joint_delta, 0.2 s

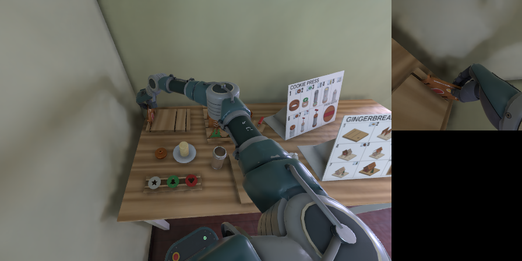R joints 85 19 -95 47 104 -40 -50, 778 -55 120, 34 -13 -93, 43 90 3, 1, tips 15 38 125, 21 53 125, 4 55 125, -10 40 66, -21 39 59. Torso joints 740. Base. Head -26 49. Camera 126 -37 598, 59 -29 -75, -44 -90 0

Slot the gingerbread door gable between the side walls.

R520514502525492485520499t498507497i500498498m501500500r500500500l500500500 B500500500
